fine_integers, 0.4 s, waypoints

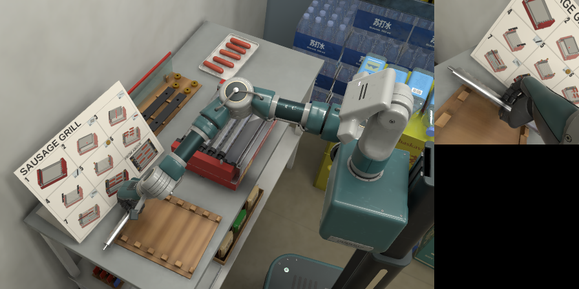R 648 85 40, 0 1 -100, 99 -15 0, 20, tips 16 30 123, 21 65 125, 4 65 124, -13 64 122, -28 64 109. Base. Camera 214 621 1196, 18 -58 -79, -95 -30 1
64815,8541,4018,-23765,-20490,-68,2024,1579,2967,12339,2096,6474,12493,364,6509,12443,-1268,6397,12202,-2789,6385,10883,0,0,0

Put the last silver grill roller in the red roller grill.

58665,6781,8465,-26492,-15487,488,528,1635,4511,11830,2066,5599,12246,382,6213,12318,-1186,5968,12036,-2783,6422,10886,-54,-54,-7
